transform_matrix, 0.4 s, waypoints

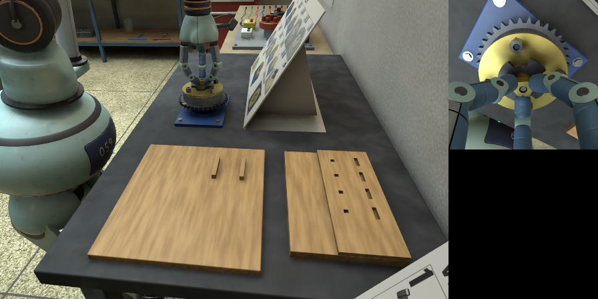R 297 123 956, -1 -1 -100, 10 -100 0, 14, tips 0 -15 146, 13 8 146, -13 7 147. Base. Camera 443 -610 1246, -11 82 -57, 99 11 -3
matrix: 0.995 0.097 -0.012 0.297 0.096 -0.995 -0.005 0.123 -0.012 0.004 -1.000 0.956; gripper: 0.014; thumb: 0.000 -0.015 0.146; index: 0.013 0.008 0.146; middle: -0.013 0.007 0.147
base: 0.000 0.000 0.000

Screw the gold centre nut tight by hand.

matrix: 0.669 -0.744 -0.007 0.297 -0.744 -0.669 -0.005 0.123 -0.001 0.009 -1.000 0.956; gripper: 0.013; thumb: 0.000 -0.016 0.146; index: 0.014 0.008 0.146; middle: -0.014 0.007 0.147
base: -0.001 0.000 0.000
